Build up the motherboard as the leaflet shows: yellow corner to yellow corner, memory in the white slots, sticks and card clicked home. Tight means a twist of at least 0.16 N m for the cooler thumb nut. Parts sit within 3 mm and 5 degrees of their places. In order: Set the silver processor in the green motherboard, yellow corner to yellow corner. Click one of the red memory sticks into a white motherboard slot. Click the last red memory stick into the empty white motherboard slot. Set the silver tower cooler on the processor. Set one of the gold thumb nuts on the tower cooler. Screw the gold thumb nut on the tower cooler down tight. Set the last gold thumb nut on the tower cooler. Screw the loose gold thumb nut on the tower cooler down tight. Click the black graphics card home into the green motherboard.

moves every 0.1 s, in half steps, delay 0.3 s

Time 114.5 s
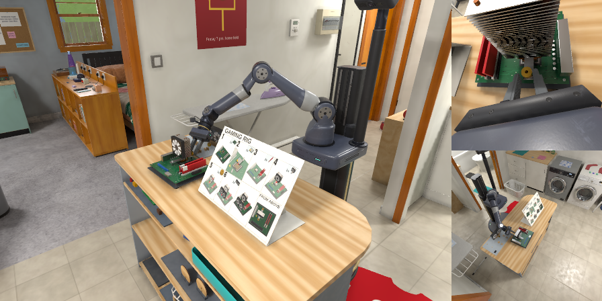C525 R454654579460571442417500556026e543558606

R477500456
R506500481
R530500517
R536500545
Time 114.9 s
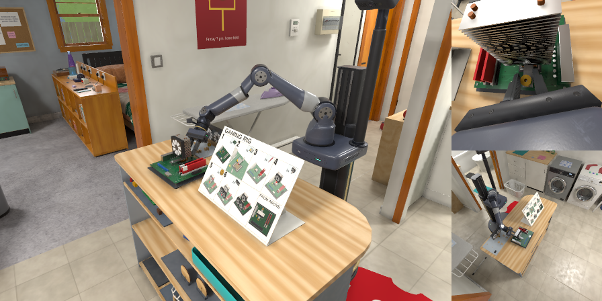C525 R450654574462571441416501555027e541561605

R521502543
R495502522
R471502482
R463502452
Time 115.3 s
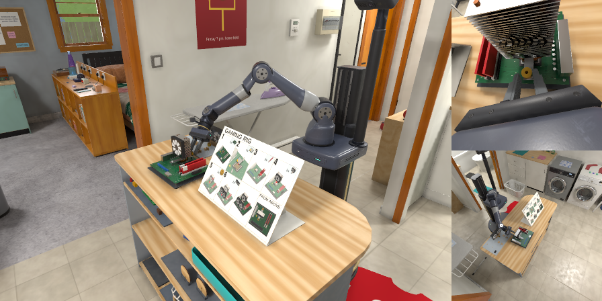C525 R454654579461571442417500556026e543558606

R478500459
R505500483
R530500517
R537500546
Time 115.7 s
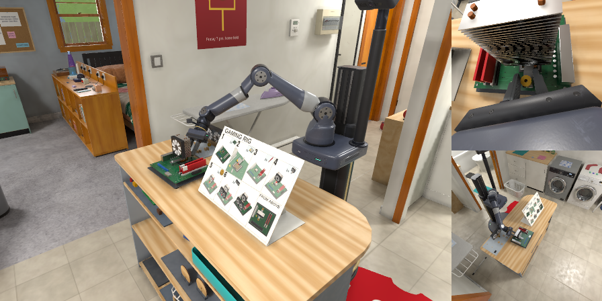C525 R450654574462571441417500555026e541561605

R521502543
R494502519
R471502482
R463500453
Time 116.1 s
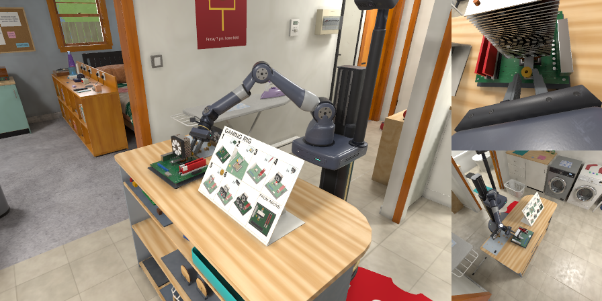C525 R454654579461571442417500556026e543558606

R478500459
R505500483
R529500518
R537502546
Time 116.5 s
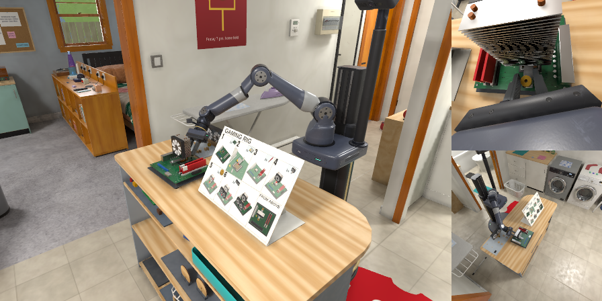C525 R450654573462571441417500555027e541561605

R521502543
R494500521
R470502483
R463502453
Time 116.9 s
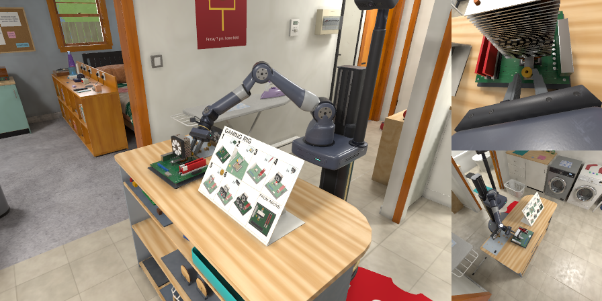C525 R454654578460571442417500556027e543558606

R477504456
R502504475
R511502489
hold
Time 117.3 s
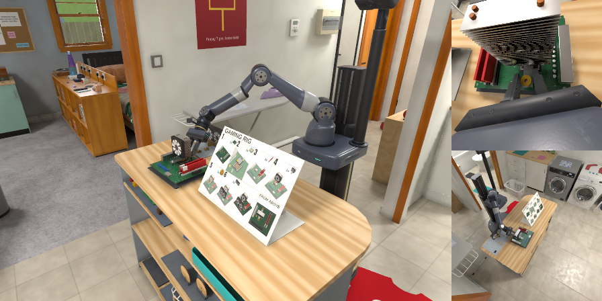C525 R450654575462571441416501555027e541561605

hold
R522502524
R536502549
R524502547
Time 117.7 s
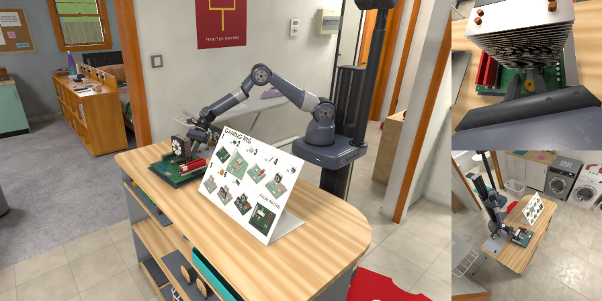C525 R450654572460571442417500556027e541560603

R495502522
R470502483
R465502453
R477504456
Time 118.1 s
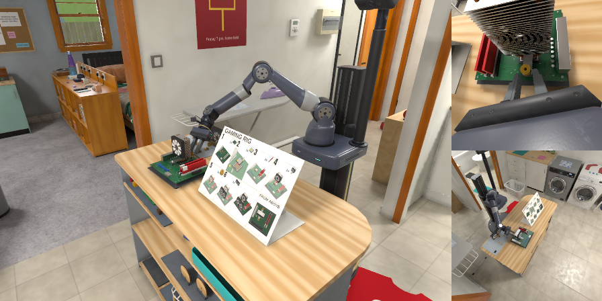C525 R454654580461571441417500556026e543558607

R502502479
R528500516
R537502546
R524502547
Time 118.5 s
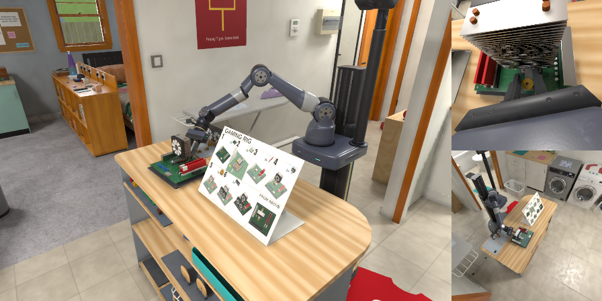C525 R450654573461571441417500555026e541561604

R496500524
R470502483
R463502453
R477504456
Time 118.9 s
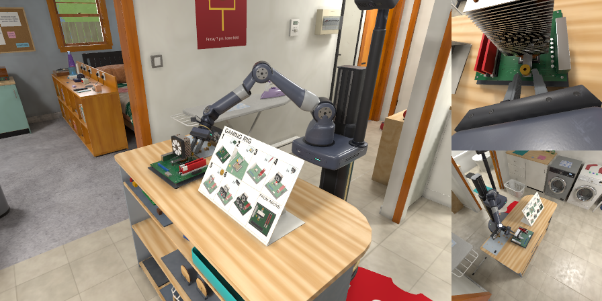C525 R454654580461571441417500556026e543558607

R502504479
R526504515
R536500545
R521502543
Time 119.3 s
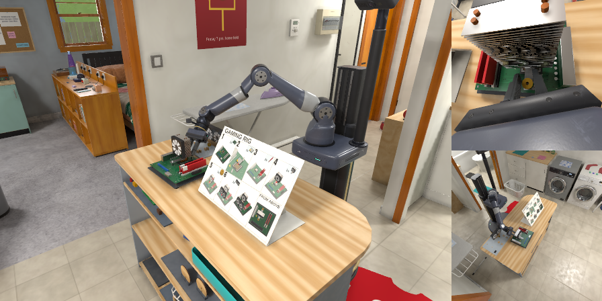C525 R450653574462571441417501555026e541561604

R496500524
R470502483
R463502454500498500500
R472504467501486503500
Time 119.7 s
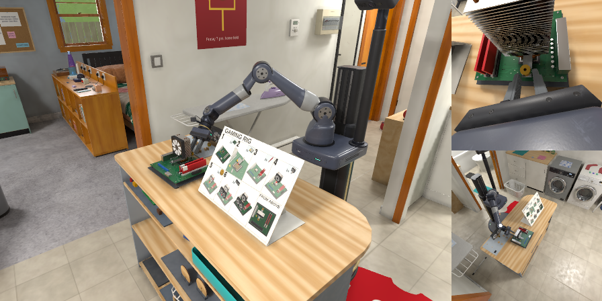C525 R454654580461571441417500556026e543558607

R494502493501472503500
R506500507499466502500
R511500511499468502500
R509500510499480502500
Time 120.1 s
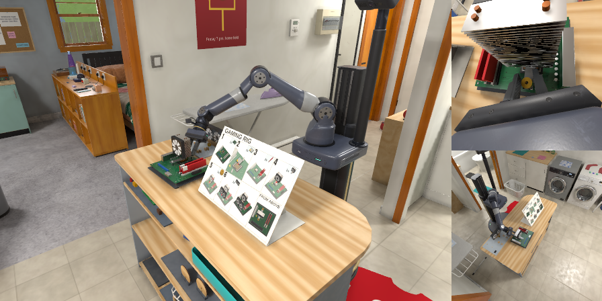C525 R450654574465571439414501550027e540563605

hold
hold
hold
R501502498500500500474
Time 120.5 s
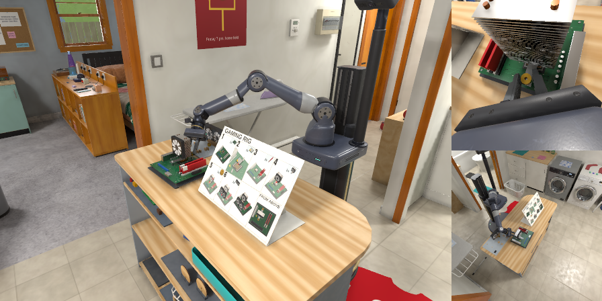C525 R452654575478571433405501531026e537569608

hold
hold
R497500501
hold
hold
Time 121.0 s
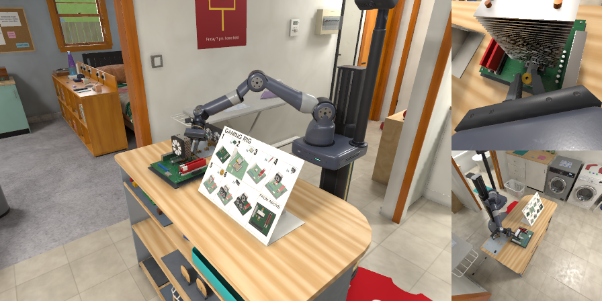C525 R452654575479571432405501531021e537569608

R496500500502516501500
R496500500502530501500
R495500502499538502500
R495502502500538500500
R497502503500526500500
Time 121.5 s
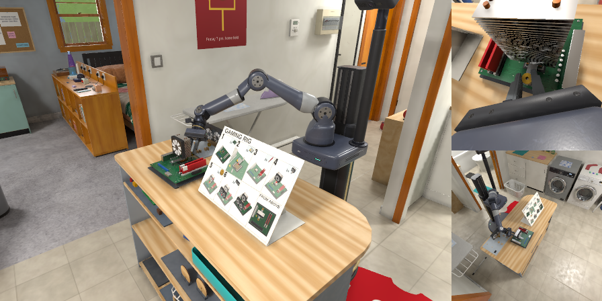C525 R452654575474571434407500537020e538567607

R497502501500512500500
hold
hold
R497502501500504500510
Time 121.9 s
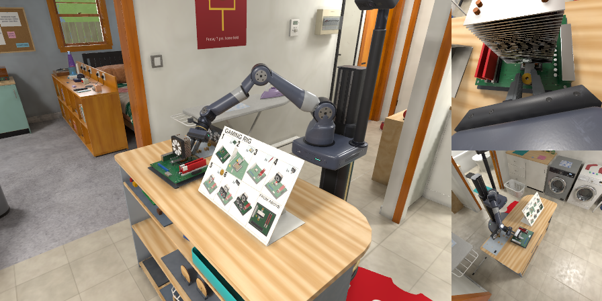C525 R452654575462571440416500554020e541560605

R497502501500504500506
hold
hold
hold
R502500501
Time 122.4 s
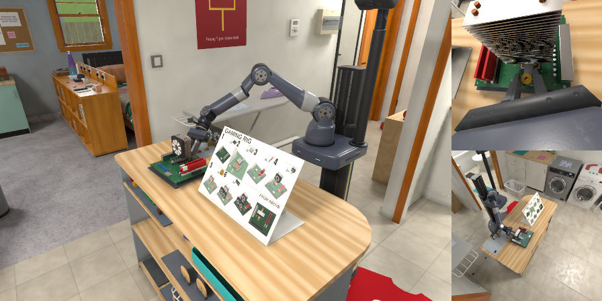C525 R451654576461571441416500555029e541560605

hold
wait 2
R500494500
R503484499
R509470499
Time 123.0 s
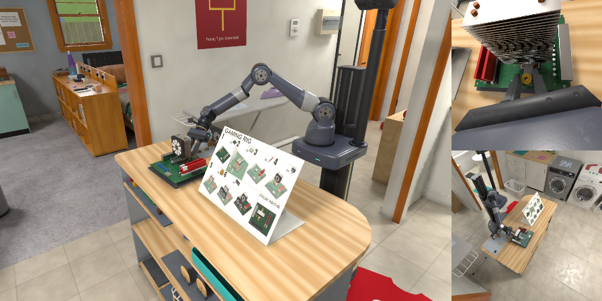C525 R451654576461571441417500555026e541560605

R517462501
R532470500
R545488501
R539498501
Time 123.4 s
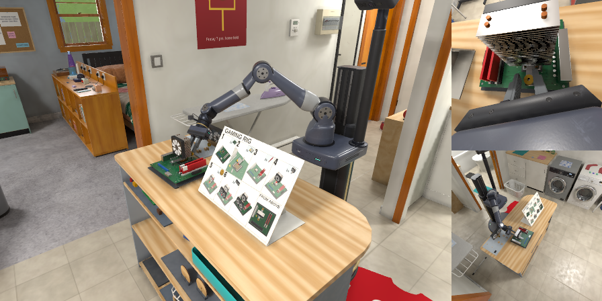C525 R452649576461571441417500555026e543557605

R523502501
R511504500
R504502502
hold
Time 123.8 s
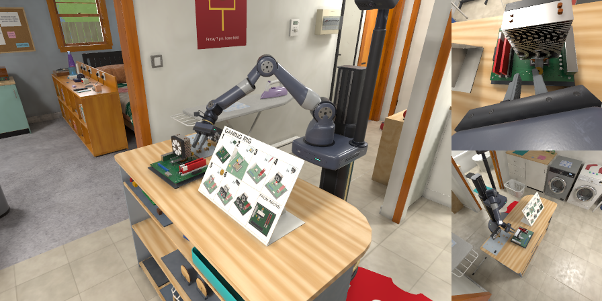C525 R460646576461571441417500556026e548550605

hold
B500499500
B501493500
B503482500
B504469500
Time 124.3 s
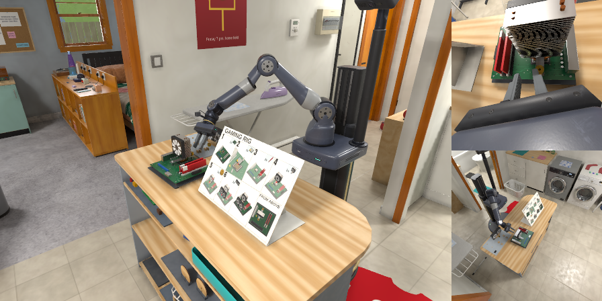C525 R461646576461571441417500555026e549549605

B506458500
B507450501
B508442501
B509438501
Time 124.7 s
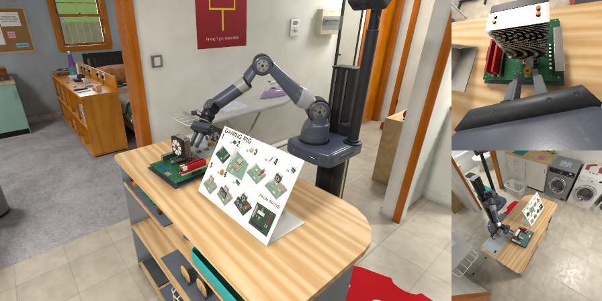C525 R455646581461571441417500555026e543549611

B509439500
B508440500
B507445501
B507452501
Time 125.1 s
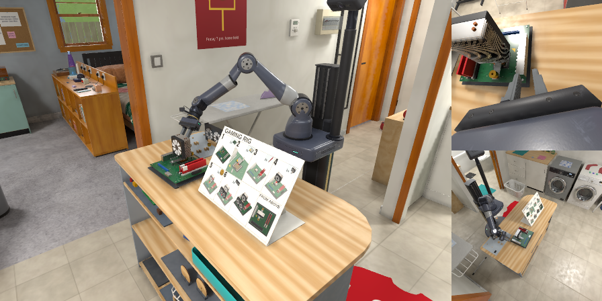C525 R438646598461571441417500555026e526549627

B506462500
B504473500
B502487500
hold
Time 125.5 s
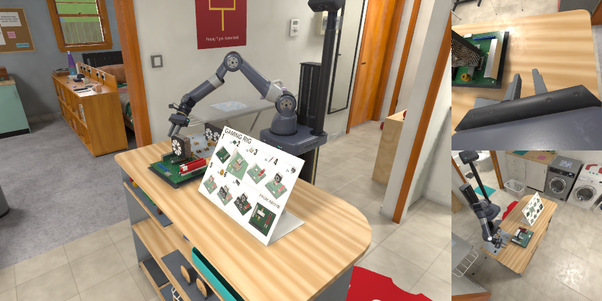C525 R419646616461571441417500555026e508549644

hold
hold
hold
R504502500502496501512
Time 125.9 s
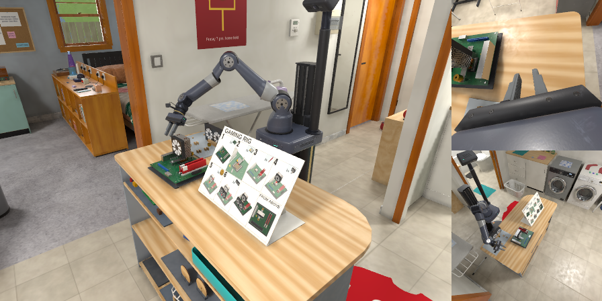C525 R415646620461571441417500555026e503549649

R509502499503490503500
R513502499504482506500
R519502501506474507500
R523502501509468510500
R524502499509466510500
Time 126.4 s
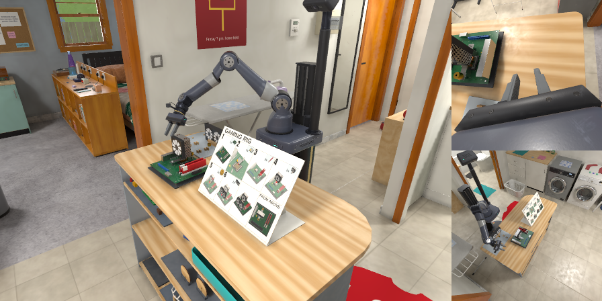C525 R416646620462571441415499553033e503549649

R526502500509466510500
R525504502509466510500
R525504502509464510500
R526504500509464510500
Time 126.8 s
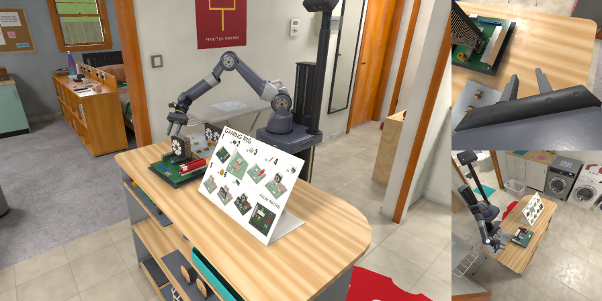C525 R421646619472572437406490532038e503550650

R526504500509466510500
R525502502509466510500
R525502502511464511500
R525504502511464511500
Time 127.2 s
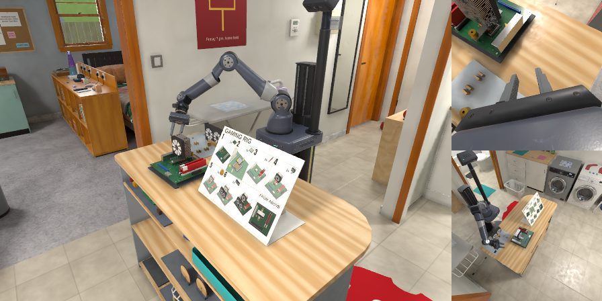C525 R425647620482575436402482508038e503550651

R525504502509466510500
R527504503509466510500
R527504503509464510500
R524504504509464510500
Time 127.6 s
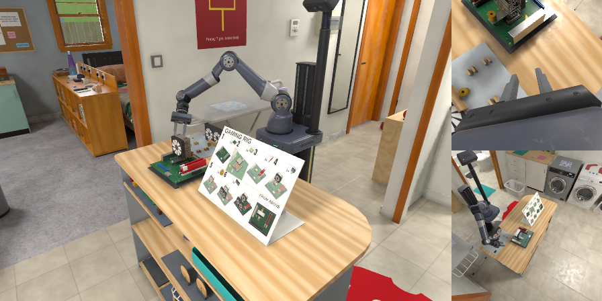C525 R432647620493579439406474477038e503549650

R523504503509466510500
R525504502509466510500
R524504504509466510500
R524504504511466511500
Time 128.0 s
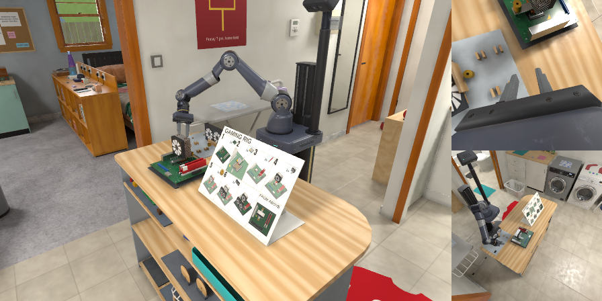C525 R437647621503582443418469451038e504549649

R524504504511464511500
R524504504509466510500
R524504505509466510500
R524504505509464510500
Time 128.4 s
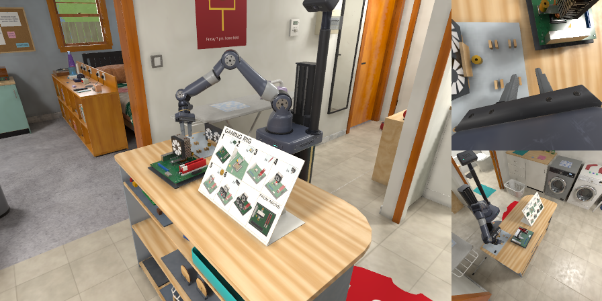C525 R442648622510587451436468430038e505547647

R524504505511464511500
R522504505511466511500
R523504503510466508500
R522504505510466508500
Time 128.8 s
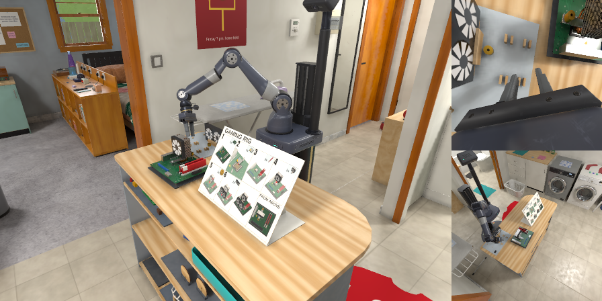C525 R447648623515591460460469414038e507545645

R524504505509466510500
R522504505511464511500
R521504507511464511500
R521504507509466510500
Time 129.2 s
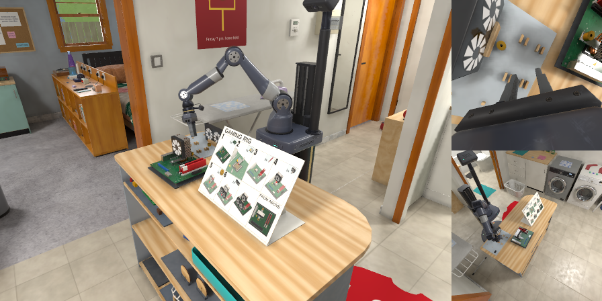C525 R452649624517594471486474405038e510542642

R522502505509466510500
R522504505509464510500
R520504504509466510500
R520504504511466511500
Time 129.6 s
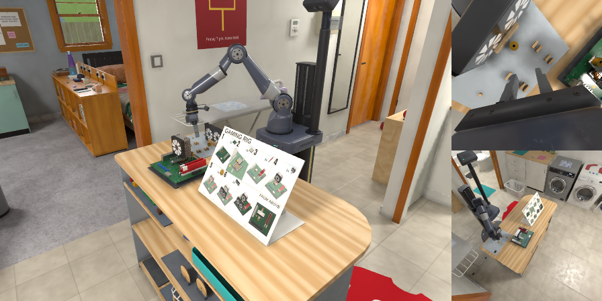C525 R456649625516597481511480403038e513538640

R519502506511466511500
R519504506509466510500
R517510505509468510500
R516516504507472509500
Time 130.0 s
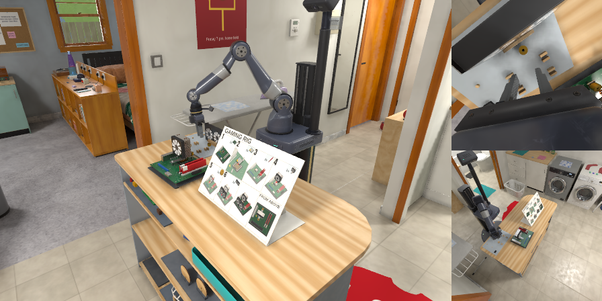C525 R461650626511599493541489409038e518535637

R512524503504480506500
R506526500503490503500
R502518501
hold
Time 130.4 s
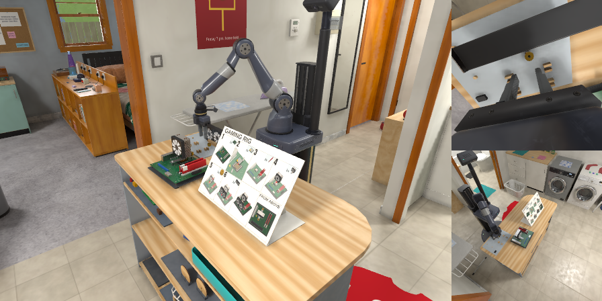C525 R464651627504600501562498421038e521532635

hold
hold
hold
R509504499
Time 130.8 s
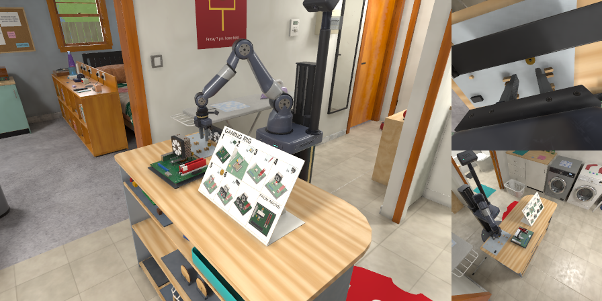C525 R465655627502600502565500424038e520533635

R517506501501500498500
R525514502
R528526501
R519536501
R508540501
